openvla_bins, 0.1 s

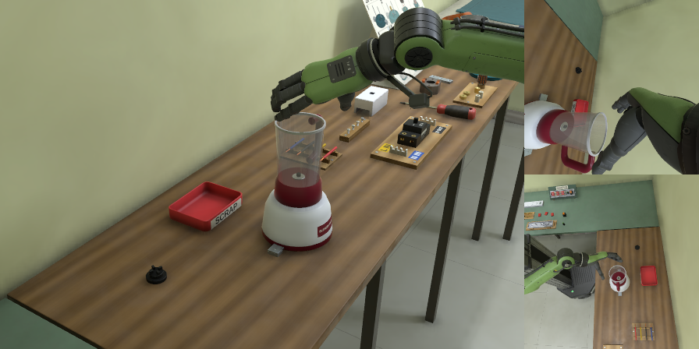R 85 -110 1002, -20 28 94, -96 13 -24, 96, tips 15 -12 123, 21 106 124, 4 106 125, -13 107 122. Base. Camera 656, 0 -88 -48

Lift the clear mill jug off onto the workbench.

123 129 130 128 128 127 255 128 128 128 128 128 128 128 128 128 128 128 128 129 128 128
